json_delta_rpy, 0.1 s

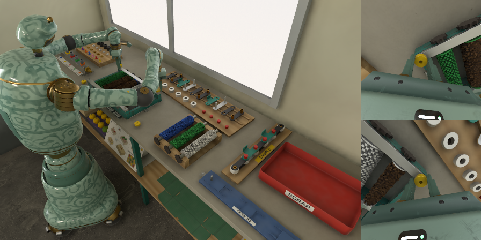R 575 -203 79, 0 0 -100, 84 -54 0, 30. L 576 197 79, 0 0 -100, -66 -75 0, 30. Base. Camera -142 -1180 888, 51 56 -66, 73 -68 -2

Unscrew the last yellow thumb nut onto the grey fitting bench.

{"right": {"position": {"x": 0.9, "y": -0.4, "z": 0.5}, "rotation": {"roll": 0.1, "pitch": -0.2, "yaw": 0.1}, "grip": 0.20}, "left": {"grip": 0.20}}
